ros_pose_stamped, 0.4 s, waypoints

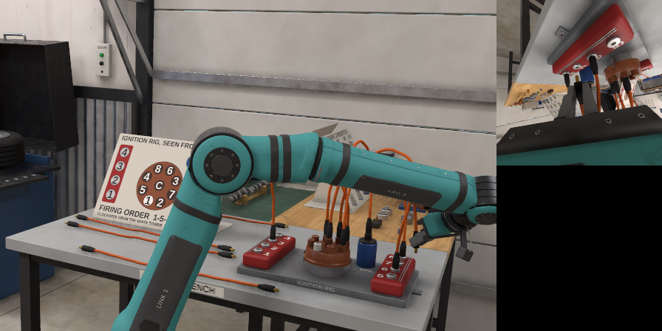R 556 -490 135, 45 63 -63, -82 58 0, 14. Base. Camera -795 -722 539, 87 45 -18, 46 -88 5
pose: {position: {x: 0.5562, y: -0.4900, z: 0.1348}, orientation: {x: -0.416, y: 0.802, z: 0.197, w: 0.382}}
gripper: {position: 0.0137}
base: {forward: 0.0000, left: 0.0000, turn_left: 0.000}

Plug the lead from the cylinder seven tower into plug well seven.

pose: {position: {x: 0.5879, y: -0.4514, z: 0.1024}, orientation: {x: -0.496, y: 0.721, z: 0.273, w: 0.400}}
gripper: {position: 0.0000}
